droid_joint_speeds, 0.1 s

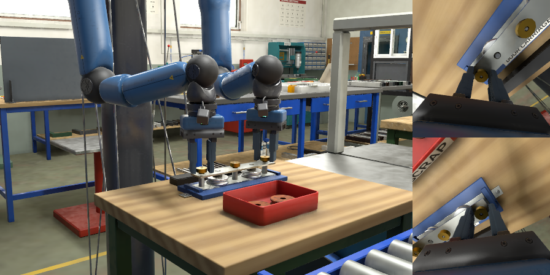R joints -22 1 104 0 -104 -134, 413 -84 942, 0 0 -100, -41 -91 0, 32. L joints -15 -1 106 0 -105 134, 413 123 943, -1 0 -100, -88 -48 1, 31. Torso joints 822. Base. Camera 1235 -698 1191, -78 60 -17, 61 80 0

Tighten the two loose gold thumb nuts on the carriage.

[0.04, 0.04, -0.05, 0.06, -0.05, -1.99, 0.87, 0.01, 0.00, 0.00, 0.01, 0.01, 1.88, 0.86, 0.000, 0.000, 0.000, 0.00]
